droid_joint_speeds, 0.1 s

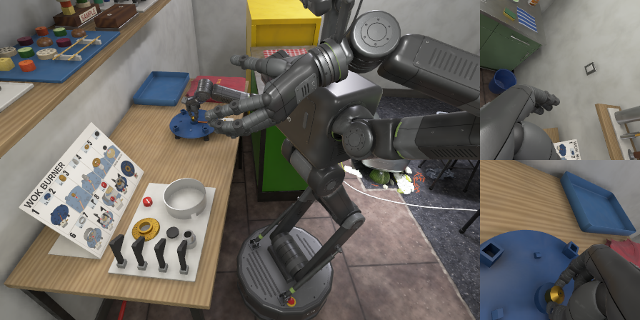R joints -20 29 41 110 10 -83 46, 237 -617 80, 0 0 -100, 30 -95 0, 8, tips 15 31 124, 15 63 125, 7 45 63, -10 41 57, -22 41 51. L joints 17 125 31 124 -80 50 -29, 378 216 684, 68 -72 -16, -63 -68 37, 96, tips 15 12 123, 21 -106 124, 4 -106 125, -13 -107 122, -28 -104 102. Torso joints 380. Base. Camera 527 593 901, -30 -67 -68, -91 42 -1

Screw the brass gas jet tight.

[0.12, -0.03, -0.07, 0.00, -0.23, -0.20, 0.26, 1.00, 0.000, 0.000, 0.000, 0.000, 0.000, 0.000, 0.000, 0.000, 0.000, 0.000, 0.000, 0.000, 0.000, 0.000, 0.000, 0.03, -0.02, 0.00, 0.01, 0.01, 0.02, 0.00, 0.00, 0.000, 0.000, 0.000, 0.000, 0.000, 0.000, 0.000, 0.000, 0.000, 0.000, 0.000, 0.000, 0.000, 0.000, 0.000, 0.000, 0.000, 0.000, 0.00]
